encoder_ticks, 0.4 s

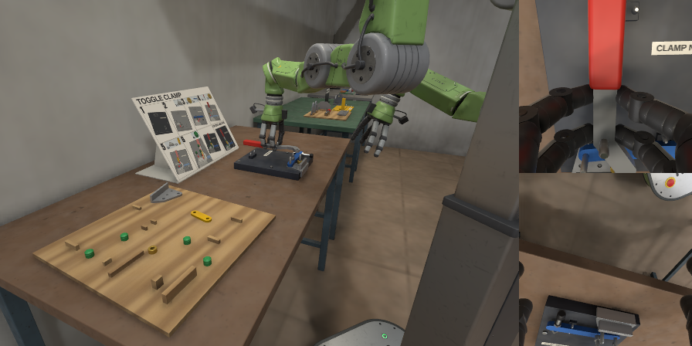R joints -5 -47 62 95 155 122 -8, 371 -97 111, 15 31 -94, -91 42 0, 126, tips 18 -74 147, 18 74 147, -18 74 147, -18 -74 147. L joints -3 -7 82 16 34 -110 168, 543 178 90, 2 2 -100, 64 -77 -1, 12, tips 18 13 146, 18 -15 146, -18 -14 146, -18 13 145. Torso joints 800. Base. Camera -330 617 391, 84 -38 -39, -40 -91 1
1992,1510,2749,3134,3814,3441,1953,126,18,-74,147,18,74,147,-18,74,147,-18,-74,147,2013,1971,2981,2231,2438,797,3960,12,18,13,146,18,-15,146,-18,-14,146,-18,13,145,800,0,0,2048

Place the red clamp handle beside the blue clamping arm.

1992,1510,2749,3134,3815,3441,1953,126,18,-74,147,18,74,147,-18,74,147,-18,-74,147,1992,1998,2959,2215,2431,812,4000,0,18,-10,134,18,17,128,-18,17,128,-18,-17,129,800,0,0,2048
